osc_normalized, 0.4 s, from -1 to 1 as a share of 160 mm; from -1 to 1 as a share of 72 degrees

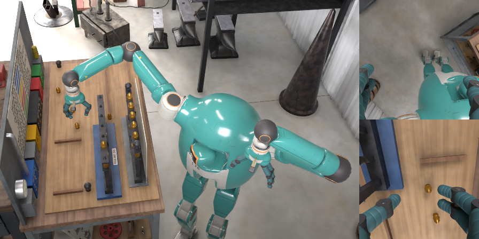R 157 -668 1014, -5 -1 -100, 58 -82 -2, 54, tips 0 -36 145, 12 35 147, -12 35 146. L 276 208 1276, 0 0 -100, 0 -100 0, 126, tips 0 75 145, 12 -74 147, -12 -74 147. Base. Camera 1161 296 2446, -62 -27 -73, -45 89 6

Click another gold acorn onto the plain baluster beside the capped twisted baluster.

[-0.136, -0.251, -0.374, 0.002, -0.028, -0.048, 0.13, 0.000, 0.000, 0.000, 0.000, 0.000, 0.000, 0.000, 0.000, 0.000, 0.000, 0.000, 0.000, 0.000, 0.000, 0.000, -1.00, 0.000, 0.000, 0.000, 0.000, 0.000, 0.000, 0.000, 0.000, 0.000, 0.000, 0.000, 0.000]
